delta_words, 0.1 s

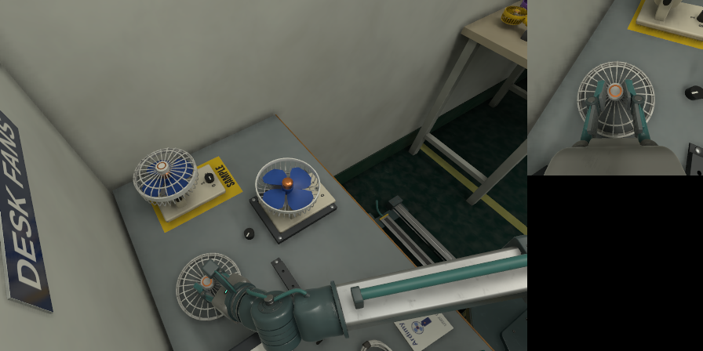R -149 674 195, -66 60 46, 57 0 82, 28. Base. Camera 1518, -3 82 57, 100 4 0

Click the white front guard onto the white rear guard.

R up 19 away 1 close 28 B500500500
